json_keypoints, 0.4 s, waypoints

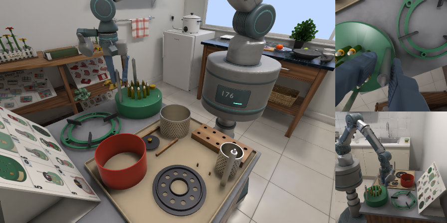R 432 -438 174, -1 0 -100, 54 -84 0, 25. Base. Camera 917 19 454, -75 -35 -56, -43 90 2
{"arm": {"points": [433.1, -437.6, 293.7, 420.0, -418.7, 173.8, 444.4, -456.3, 173.6]}, "base": [0.0, 0.0, 0.000]}

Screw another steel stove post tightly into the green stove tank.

{"arm": {"points": [438.0, -428.7, 294.5, 415.1, -427.9, 174.6, 459.8, -429.0, 174.4]}, "base": [0.0, -0.1, 0.000]}
